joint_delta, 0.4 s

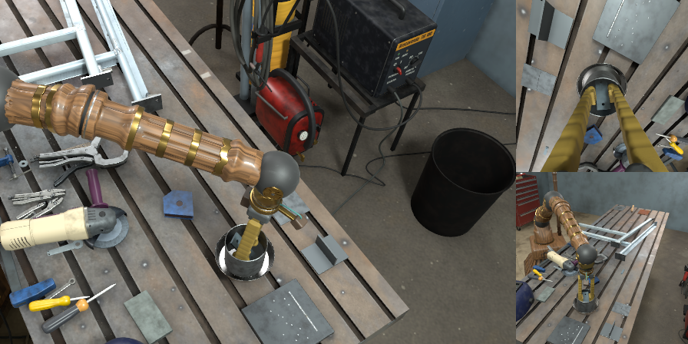R joints -4 56 48 2 82 -165, 1131 97 77, -12 3 -99, -19 -98 0, 33. Camera 1195 -574 1247, -6 61 -79, 97 20 9

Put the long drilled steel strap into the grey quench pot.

R500500500500500500515
